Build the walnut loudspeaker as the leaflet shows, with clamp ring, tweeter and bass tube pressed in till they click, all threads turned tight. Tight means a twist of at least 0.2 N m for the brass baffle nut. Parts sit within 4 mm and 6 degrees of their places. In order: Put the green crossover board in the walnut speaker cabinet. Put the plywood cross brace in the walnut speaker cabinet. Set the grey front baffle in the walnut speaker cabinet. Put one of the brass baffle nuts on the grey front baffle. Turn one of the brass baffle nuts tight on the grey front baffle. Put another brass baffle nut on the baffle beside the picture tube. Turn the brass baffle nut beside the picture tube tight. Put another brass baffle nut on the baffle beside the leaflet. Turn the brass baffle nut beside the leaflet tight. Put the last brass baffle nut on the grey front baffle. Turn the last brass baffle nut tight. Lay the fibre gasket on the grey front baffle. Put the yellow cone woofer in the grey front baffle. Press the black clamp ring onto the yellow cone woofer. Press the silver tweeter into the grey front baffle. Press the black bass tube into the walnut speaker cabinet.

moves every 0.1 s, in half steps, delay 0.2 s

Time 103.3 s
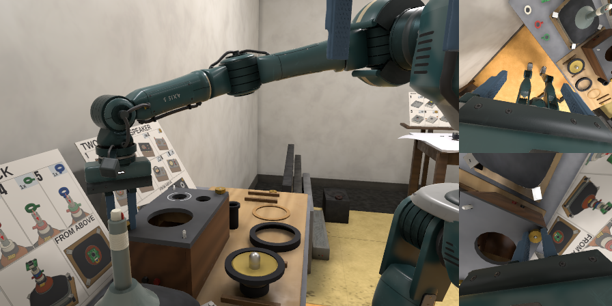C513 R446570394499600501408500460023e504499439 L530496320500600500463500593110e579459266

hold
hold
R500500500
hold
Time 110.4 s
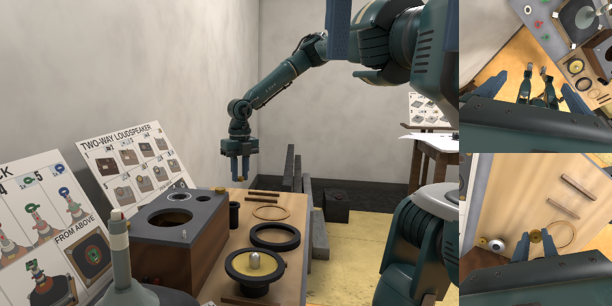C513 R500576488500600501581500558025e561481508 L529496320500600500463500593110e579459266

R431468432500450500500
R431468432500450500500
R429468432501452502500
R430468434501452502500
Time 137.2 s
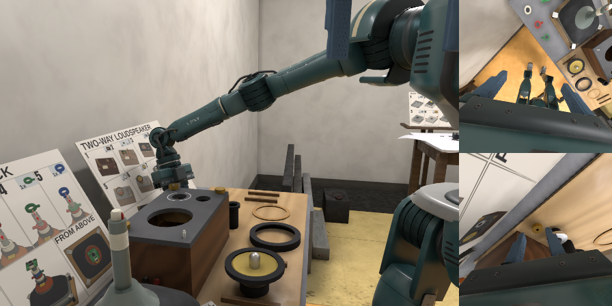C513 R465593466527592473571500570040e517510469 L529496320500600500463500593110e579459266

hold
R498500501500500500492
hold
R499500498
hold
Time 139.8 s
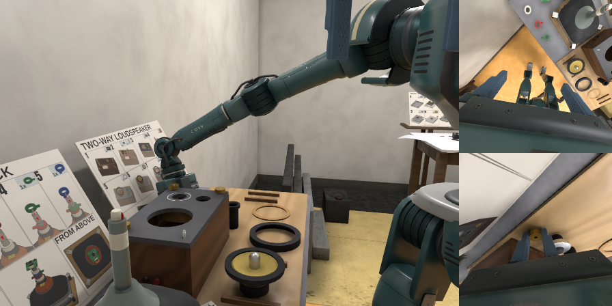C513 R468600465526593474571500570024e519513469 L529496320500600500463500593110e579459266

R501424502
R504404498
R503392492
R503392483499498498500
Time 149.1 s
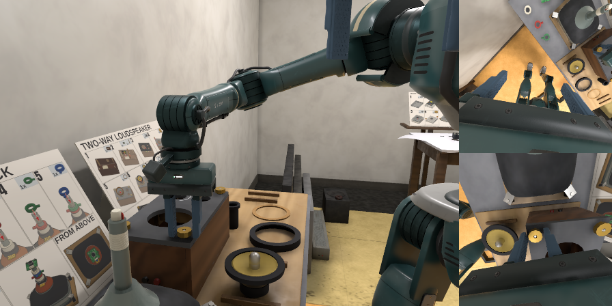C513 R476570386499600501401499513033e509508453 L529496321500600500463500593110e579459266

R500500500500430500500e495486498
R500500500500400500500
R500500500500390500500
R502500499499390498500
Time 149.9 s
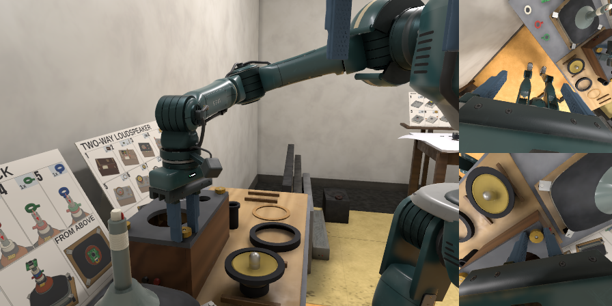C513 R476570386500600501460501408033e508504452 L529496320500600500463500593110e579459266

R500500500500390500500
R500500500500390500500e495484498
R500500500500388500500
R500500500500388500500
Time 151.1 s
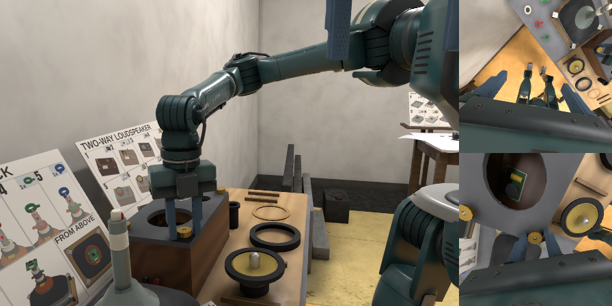C513 R476570386499600501585500553033e507499452 L529496320500600500463500593110e579459266

R500500500500388500500
R500500500498390501500
R502500499500388500500
R500500500500388500500
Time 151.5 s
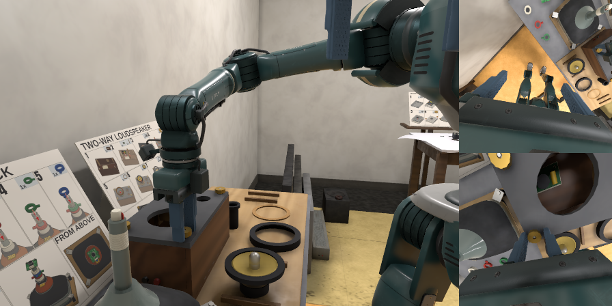C513 R476570386500600501516499599033e506497452 L529496320500600500463500593110e579459266

R500500500500390500500
R498500501500416500467
R500500500500458500500
hold
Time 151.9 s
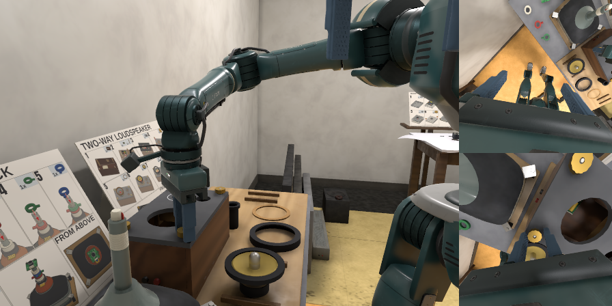C513 R476570386500600501443499582033e506496452 L529496320500600500463500593110e579459266

hold
hold
hold
R498500501500526500500
R498500501500570500500
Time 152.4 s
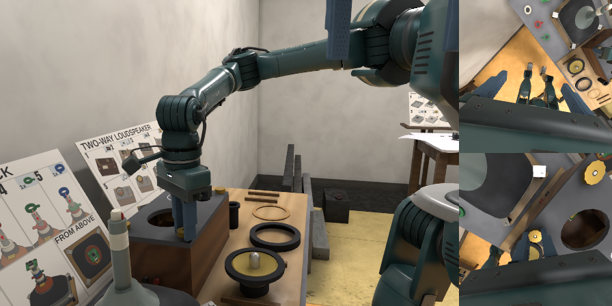C513 R476570386500600501439499579023e506496452 L529496320500600500463500593110e579459266

R498500501500600500500
R498500501500612500500
R499500503502612499500
R499500503502612499500e501498502
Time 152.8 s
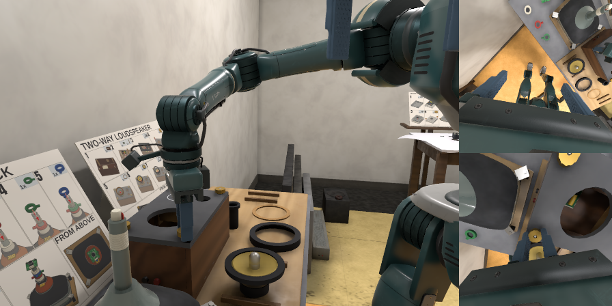C513 R476570385500600501490499600023e506497452 L530496320500600500463500593110e579459266

R499500503502612499500
R498500505502612499500
R498500505502612499500
R500500504502612499500
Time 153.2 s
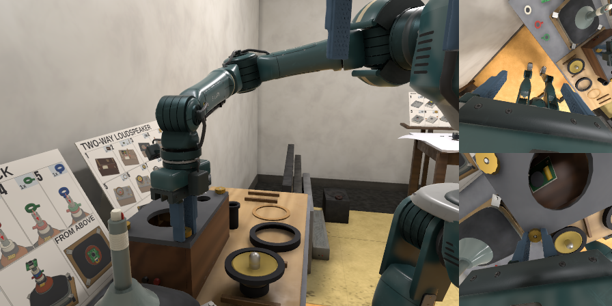C513 R476570385500600500575500566023e506498452 L529496320500600500463500593110e579459266

R501500506502612499500
R501500506502612499500
R501500506502612499500
R501500506502612499500
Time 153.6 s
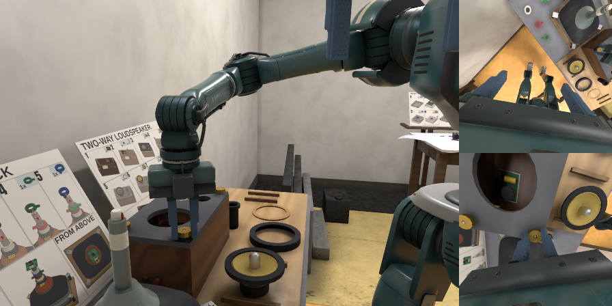C513 R476570385499600500600501498023e507500452 L529496320500600500463500593110e579459266

R503500505502612499500
R503500505501612497500
R503500505501612497500
R504500505501612497500
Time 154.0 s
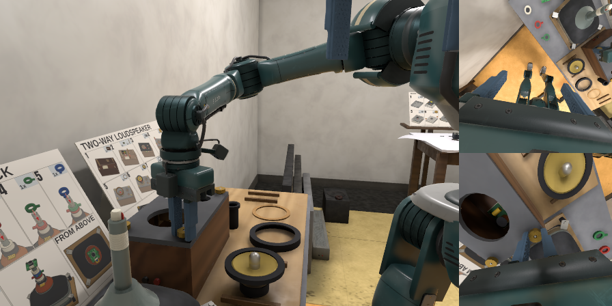C513 R476570385499600500565501424023e508502452 L529496320500600500463500593110e579459266

R504500505501612497500
R504500503501612497500e500500500
R504498503501612497500
R503498501501612497500
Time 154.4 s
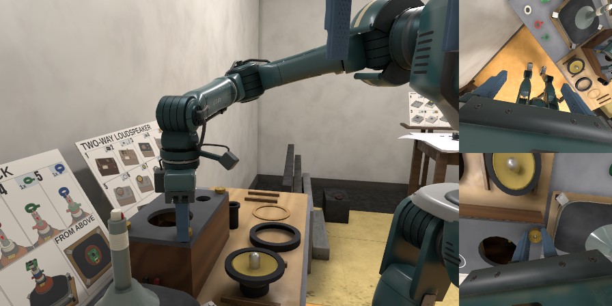C513 R476570386499600501475500403023e508503453 L529496320500600500463500593110e579459266

R503498501501612497500
R503498501500610500500
R502498499500610500500
R502498499500610500500
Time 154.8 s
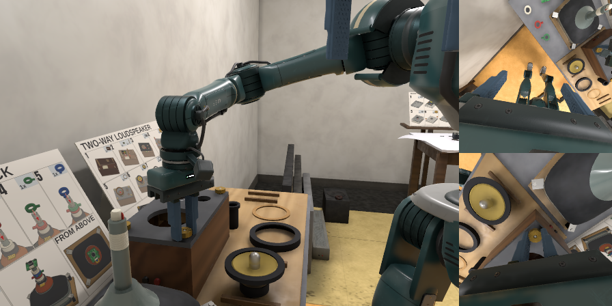C513 R476570386499600501416500446023e509505453 L529496320500600500463500593110e579459266

R502498499500586500500
R499498498500540500500
hold
R499498498
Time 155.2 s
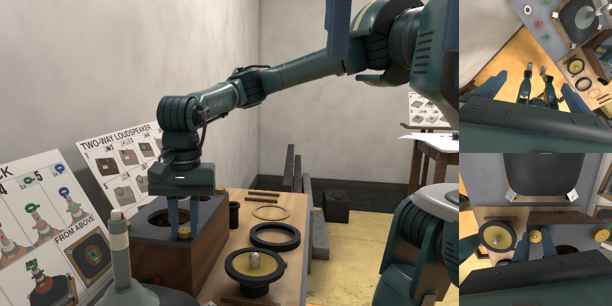C513 R476570386499600501401499512023e509507453 L529496320500600500463500593110e579459266

hold
R499498498500500500510
hold
hold
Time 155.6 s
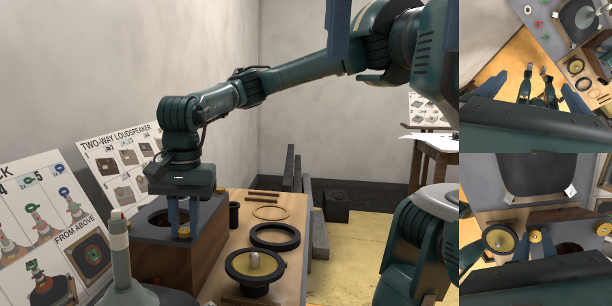C513 R476570386499600501401499514028e509507453 L529496321500600500463500593110e579459266

hold
R501502502499474498500
R501502502499428498500
R500500500500398500500
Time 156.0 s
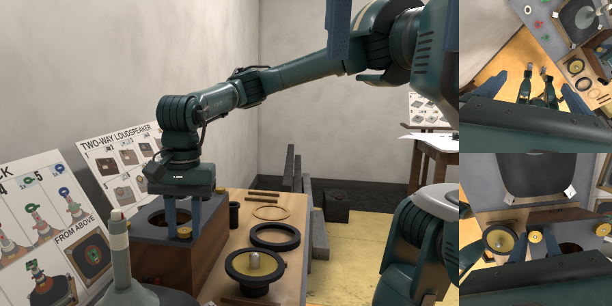C513 R476570386500600501400500506033e509507453 L529496320500600500463500593110e579459266

R500500500501392502500
R500500500500390500500
R500500500500388500500
R500500500500388500500
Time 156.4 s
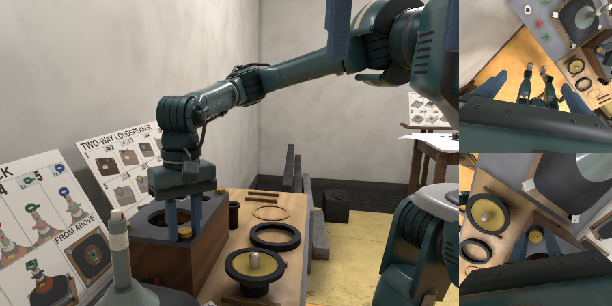C513 R476570386500600501426500433033e508505452 L529496320500600500463500593110e579459266

R500498500500390500500e496484500
R500500500500388500500
R500500500499388498500
R500500500497390499500
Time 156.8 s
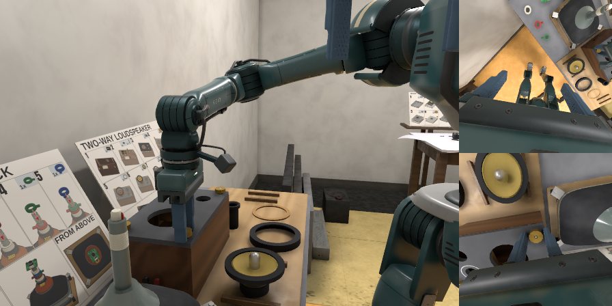C513 R476570386500600501502501400033e508502452 L529496320500600500463500593110e579459266

R500500500498388501500
R500500500500390500500
R500500500500388500500
R500500500500388500500
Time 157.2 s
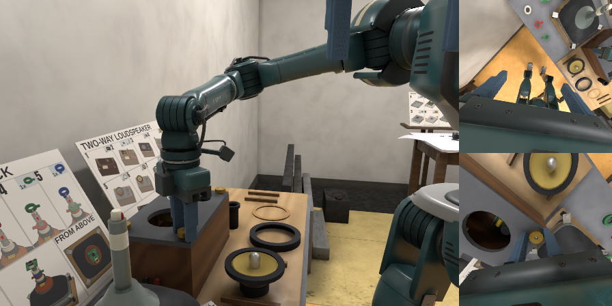C513 R476570386500600501582501443033e507501452 L529496320500600500463500593110e579459266

R500500500500388500500
R500500500499390498500e497486499
R500500500499390498500
R500500500498388501500
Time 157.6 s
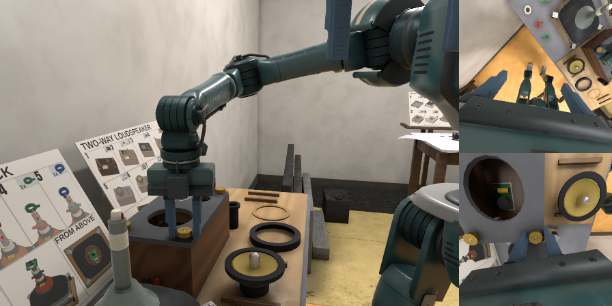C513 R476570386500600501599500514033e507499452 L529496320500600500463500593110e579459266

R500500500498388501500
R500500500500390500500
R500500500500390500500
R500500500500388500500
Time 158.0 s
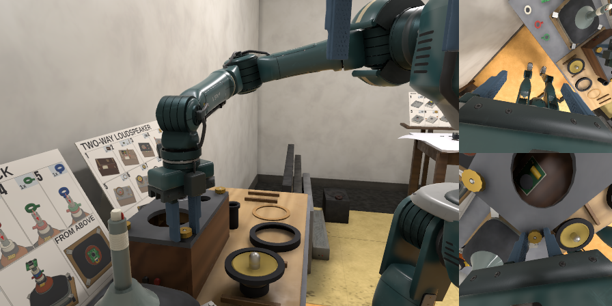C513 R476570386499600501547499588033e506498452 L529496320500600500463500593110e579459266

R500500500500388500500
R500500500499390498500
R500500500499390498500
R500500500500416500467
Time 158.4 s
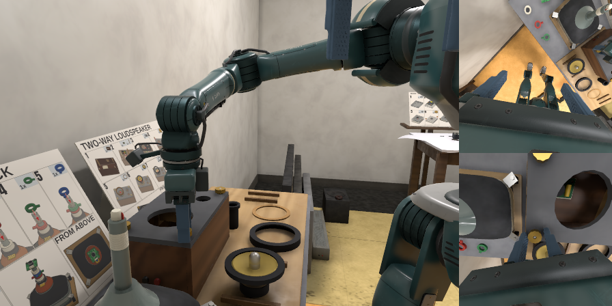C513 R476570386500600501464499593033e506497452 L529496320500600500463500593110e579459266

R500500500500458500500
hold
hold
hold
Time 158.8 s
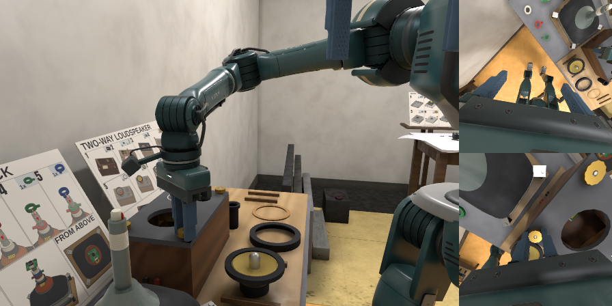C513 R476570386500600501439499579023e506496452 L530496320500600500463500593110e579459266

hold
R499500503501526502500e498492501
R499500503501570502500
R499500503502602499500
R499500503502610499500
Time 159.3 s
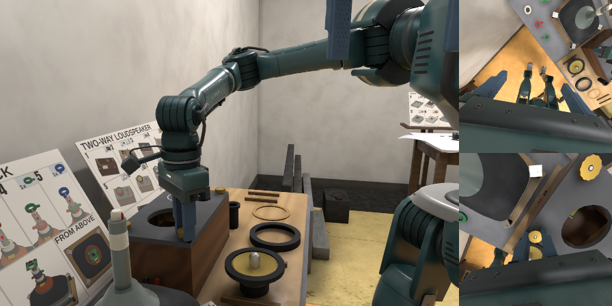C513 R476570385500600501469499595023e506496452 L529496320500600500463500593110e579459266

R499500503503612501500
R499500503503612501500
R499500503502612499500
R499500503502612499500
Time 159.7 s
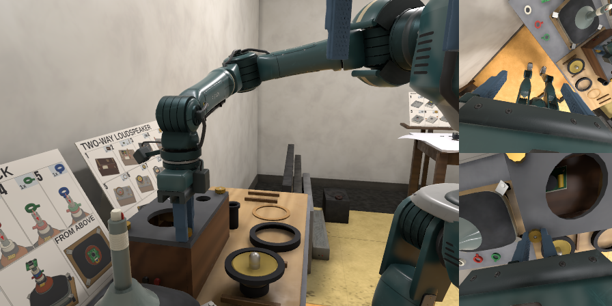C513 R476570385500600500551500586023e506497452 L529496320500600500463500593110e579459266

R499500503502614499500
R500500504502614499500
R500500504502612499500
R500500504502612499500
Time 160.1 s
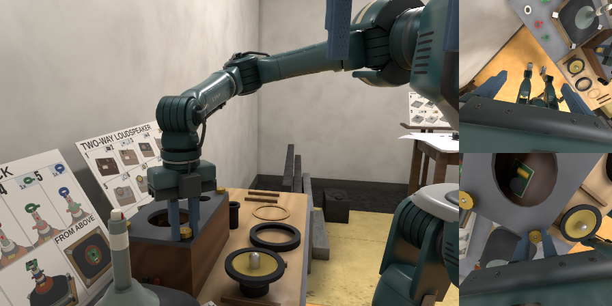C513 R476570385499600500598501519023e507499452 L529496320500600500463500593110e579459266

R500500504502614499500
R500500504502612499500
R502500504502612499500e500500500
R502500504501612497500
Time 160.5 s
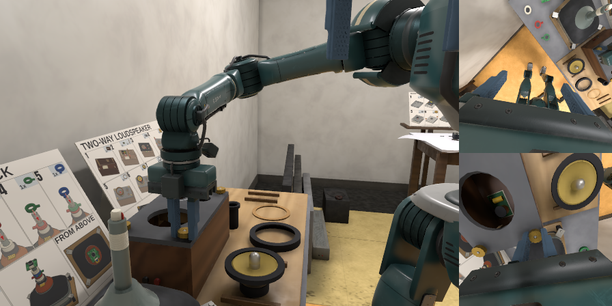C513 R476570385499600500585501447023e507501452 L529496320500600500463500593110e579459266

R502500504501612497500
R502500504501612497500
R502500504501612497500
R502500504502612499500
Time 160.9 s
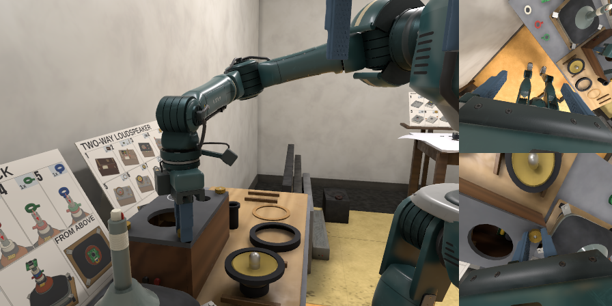C513 R476570385499600500518501402023e508502453 L529496320500600500463500593110e579459266

R501500502502612499500
R501500502502612499500
R501500502502612499500
R501500502502612499500
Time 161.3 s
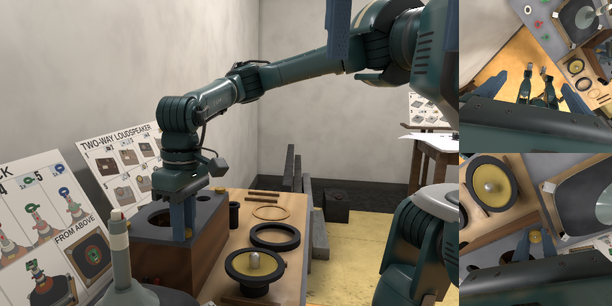C513 R476570386499600501438500422023e508504453 L529496320500600500463500593110e579459266

R501500502501612497500
R500500500501610497500
R500500500500586500500
R500500500500542500500
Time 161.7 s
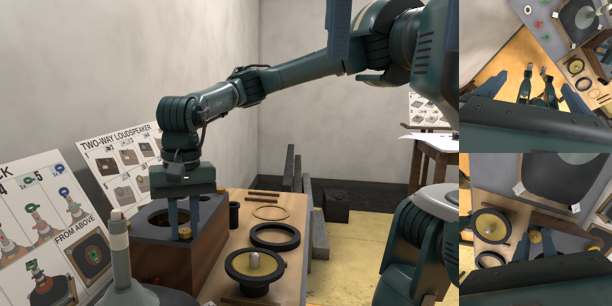C513 R476570386500600501400500495023e509507452 L529496320500600500463500593110e579459266

hold
hold
R500500500500500500510
hold
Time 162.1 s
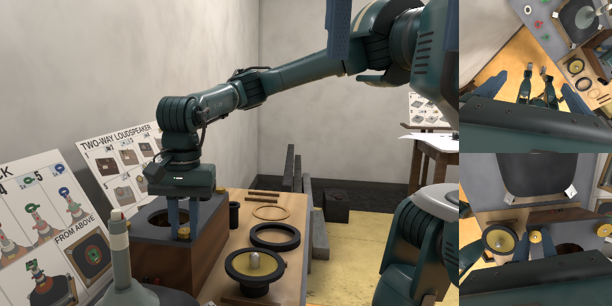C513 R476570386499600501401499513023e509508452 L529496320500600500463500593110e579459266

hold
hold
R500498500500492500500
R500500500500450500500
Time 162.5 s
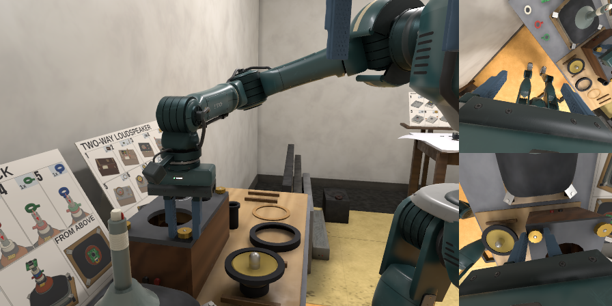C513 R476570386499600501401499513033e509508452 L529496320500600500463500593110e579459266

R500500500500406500500e496484500
R500500500500386500500
R500500500500382500500
R500502500500382500500
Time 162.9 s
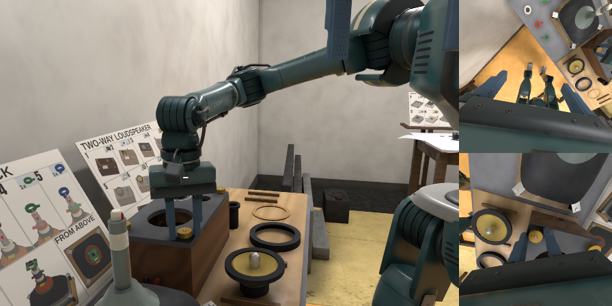C513 R476570386499600501410500456033e509505452 L529496320500600500463500593110e579459266

R500500500500382500500
R500498500500384500500
R500500500499382498500
R500500500499382498500
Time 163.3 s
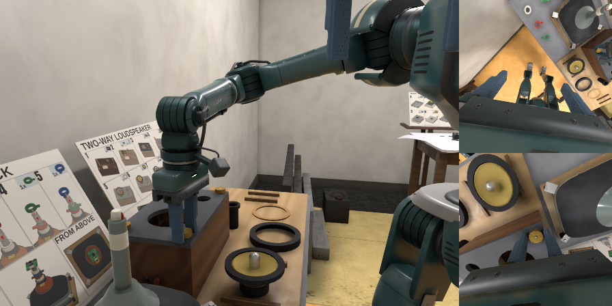C513 R476570386499600501479501402033e508503452 L529496320500600500463500593110e579459266

R500500500498384501500
R500500500498382501500e496484502
R500500500500382500500
R500500500500382500500
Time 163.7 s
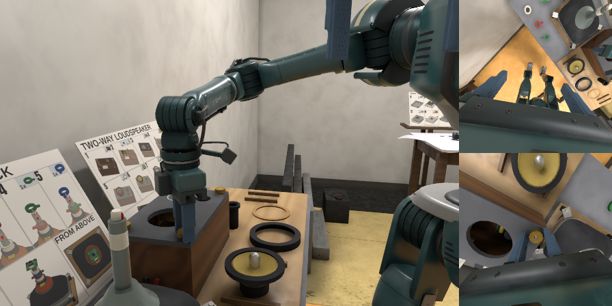C513 R476570386500600501572501430033e507501452 L529496320500600500463500593110e579459266

R500500500500390500467
R500500500500432500500
hold
hold
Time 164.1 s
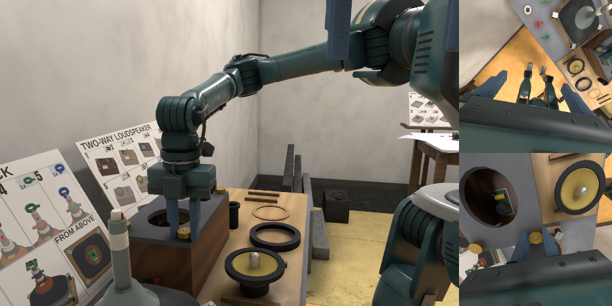C513 R476570386499600501599501487023e507500452 L529496320500600500463500593110e579459266

R500500500500508500500
R500500500500548500500
R500500500500592500500
R500500500500612500500
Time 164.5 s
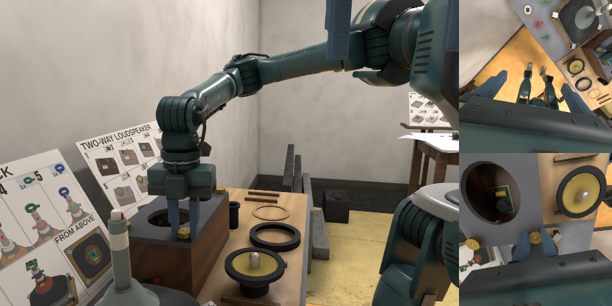C513 R476570386499600501596501471023e507500452 L529496320500600500463500593110e579459266

R500500500500616500500
R498500501500616500500
R498500501500616500500
R498500501500614500500
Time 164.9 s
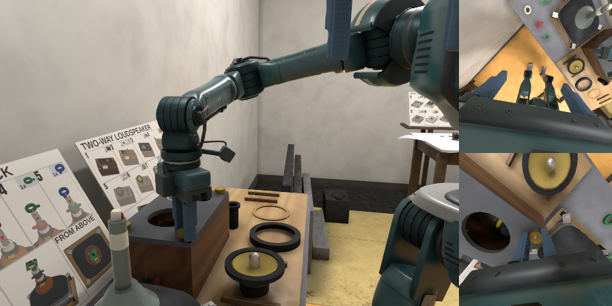C513 R476570386500600501530501405023e508502452 L530496320500600500463500593110e579459266

R498500501500614500500e500502500
R498500501500614500500
R497500504502612499500
R497500504502596499500
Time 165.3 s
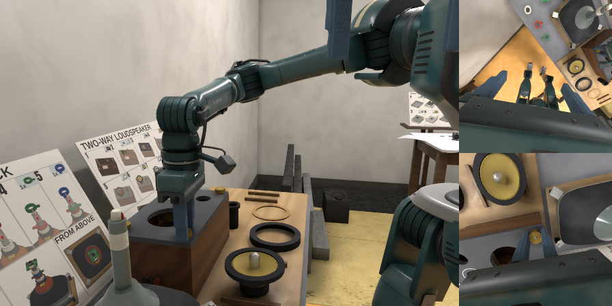C513 R476570385500600501456500410023e508504452 L530496320500600500463500593110e579459266

R497500504502576499500
R497500504502556499500
R497500504502542499500
R498500505502522499500
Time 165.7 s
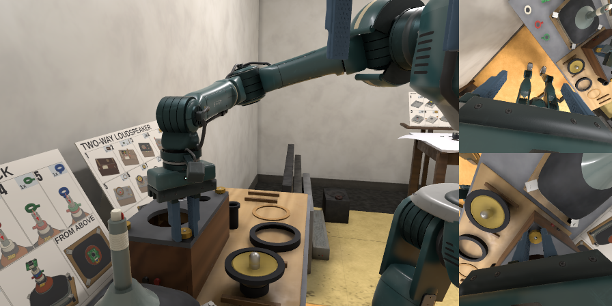C513 R476570385500600500413500450023e508505452 L529496320500600500463500593110e579459266

hold
hold
R500500504500522500500
R500500504502540499500
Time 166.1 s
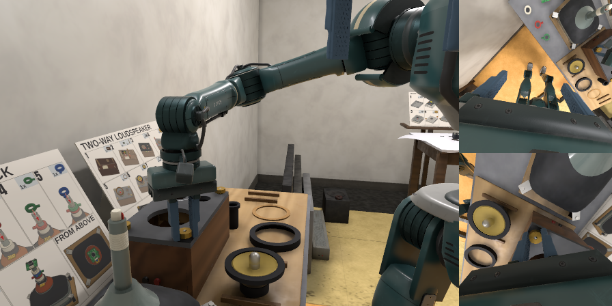C513 R476570385500600500409500459023e509506452 L529496320500600500463500593110e579459266

R500500504502528499500
R500500504502512499500
hold
hold
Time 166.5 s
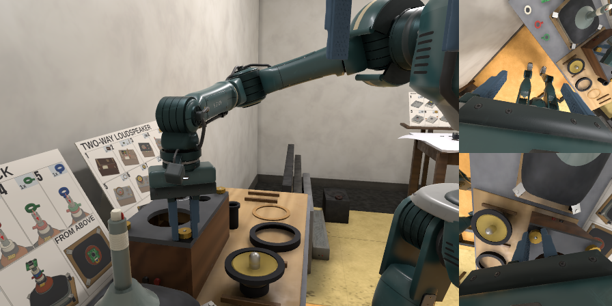C513 R476570385500600500403500476023e509506452 L529496320500600500463500593110e579459266

R500498504500502500511
hold
hold
hold
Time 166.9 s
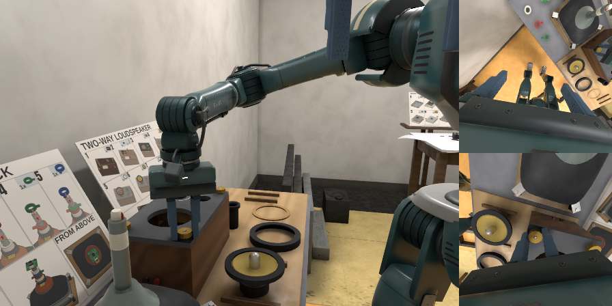C513 R476570386500600500403500477034e509506453 L529496321500600500463500593110e579459266

hold
hold
hold
R502478504
R509458513500500500494
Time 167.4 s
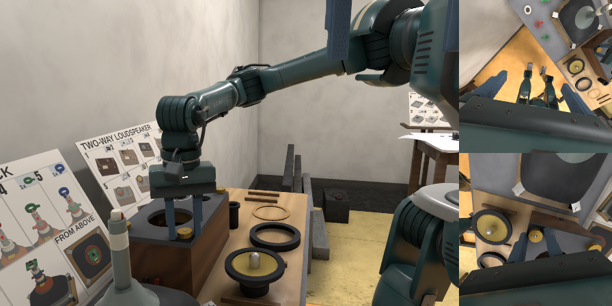C513 R476570386500600500403500477034e509506453 L529496320500600500463500593110e579459266

R527462542
R547480573502498499500
R556494586
R558502590
